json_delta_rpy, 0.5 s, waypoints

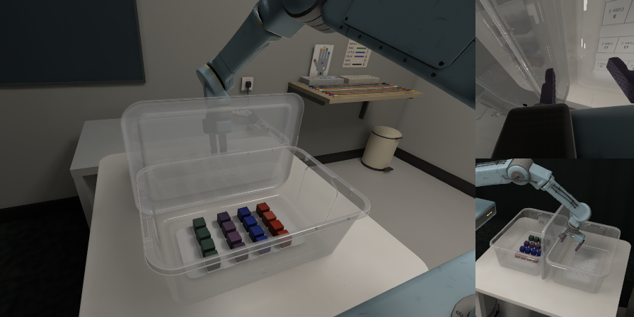R 638 92 129, -38 0 -92, 92 1 -38, 72. Base. Camera 100 298 441, 79 -37 -49, -39 -92 6

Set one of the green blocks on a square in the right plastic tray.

{"arm": {"position": {"x": -28.0, "y": -0.3, "z": 0.2}}}
